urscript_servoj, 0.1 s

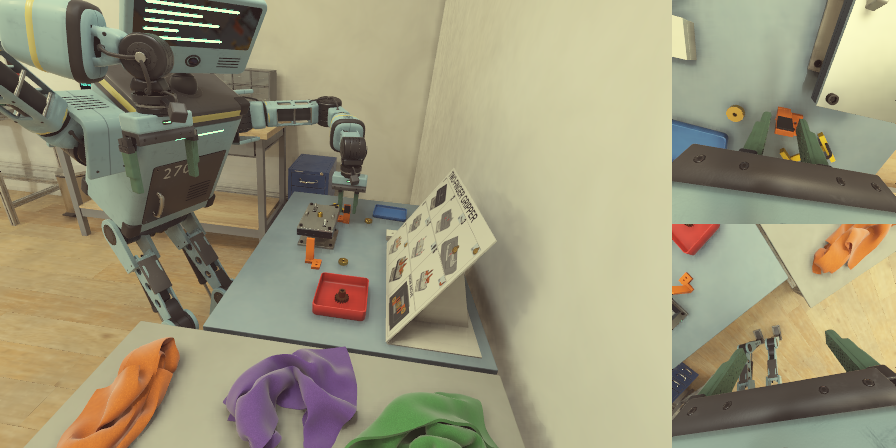R joints 11 135 35 115 133 -81 42, 407 -288 293, 0 0 -100, 0 -100 0, 110. L joints 127 52 -107 103 93 -78 -18, 512 285 54, 0 0 -100, -93 -38 0, 36. Torso joints 388. Base. Camera 988 -684 531, -42 79 -45, 87 50 7
servoj([0.1977, 2.3535, 0.6025, 1.9997, 2.3178, -1.4177, 0.7284]) # right
rq_move(0) # right
servoj([2.2097, 0.9062, -1.8729, 1.7904, 1.6198, -1.3650, -0.3165]) # left
rq_move(171) # left
set_torso([0.388])
set_base([0.000, 0.000, 0.0000])

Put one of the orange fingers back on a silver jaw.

rq_move(231) # left
